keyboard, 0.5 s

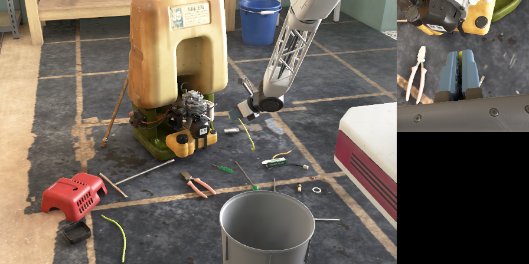R 135 819 1623, -64 63 44, 60 6 80, 4. Camera 1047, 0 48 88, 100 0 0

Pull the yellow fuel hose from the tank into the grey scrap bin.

> d1 r45 s97 q4 l1 x4
